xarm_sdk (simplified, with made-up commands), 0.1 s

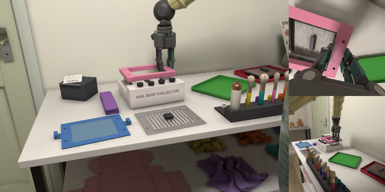R 799 -77 111, 0 0 -100, -22 -97 0, 31. Base. Camera -53 512 387, 81 -46 -37, -50 -86 -4
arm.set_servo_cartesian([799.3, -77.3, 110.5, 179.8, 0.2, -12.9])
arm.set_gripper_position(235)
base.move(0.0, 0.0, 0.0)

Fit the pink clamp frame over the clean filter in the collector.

arm.set_servo_cartesian([799.5, -77.6, 106.2, 180.0, 0.1, -12.8])
arm.set_gripper_position(172)
